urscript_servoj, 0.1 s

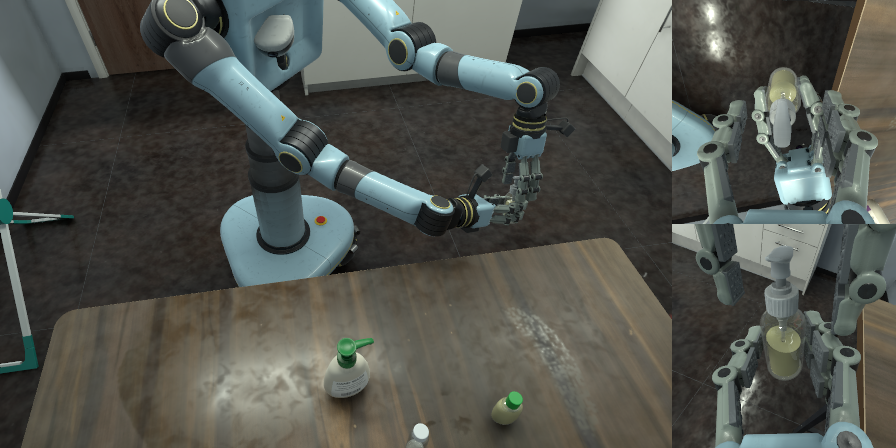R joints 47 -11 40 66 -52 80, 709 62 787, 48 83 -28, 88 -42 23, 36. L joints 67 -13 39 2 -90 -121, 702 67 830, 16 -17 -97, 73 -65 23, 66. Torso joints 347. Camera 835 -767 1571, -40 52 -75, 81 59 -2
servoj([0.8286, -0.1868, 0.7031, 1.1600, -0.9039, 1.4027]) # right
rq_move(168) # right
servoj([1.1758, -0.2251, 0.6764, 0.0282, -1.5789, -2.1074]) # left
rq_move(94) # left
set_torso([0.347])

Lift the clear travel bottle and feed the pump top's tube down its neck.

servoj([0.8281, -0.1868, 0.7042, 1.1595, -0.9041, 1.4036]) # right
rq_move(255) # right
servoj([1.1754, -0.2239, 0.6787, 0.0287, -1.5820, -1.7316]) # left
